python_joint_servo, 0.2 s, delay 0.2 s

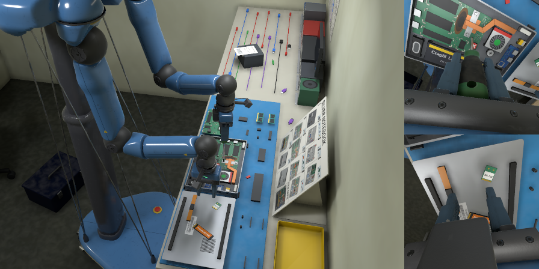R joints 5 0 105 0 -105 -95, 434 -248 110, 0 0 -100, 100 -1 0, 44. L joints -29 14 99 3 -112 -136, 458 -8 177, 0 -6 -100, 24 -97 6, 33. Torso joints 834. Base. Camera 618 -1194 1259, -15 73 -67, 98 19 -1
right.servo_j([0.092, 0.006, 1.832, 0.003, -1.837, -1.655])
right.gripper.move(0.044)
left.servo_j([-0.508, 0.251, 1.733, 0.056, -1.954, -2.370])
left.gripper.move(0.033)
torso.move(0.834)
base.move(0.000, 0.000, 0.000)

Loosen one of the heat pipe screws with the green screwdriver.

left.servo_j([-0.529, 0.261, 1.713, -0.002, -1.974, -2.474])
left.gripper.move(0.024)
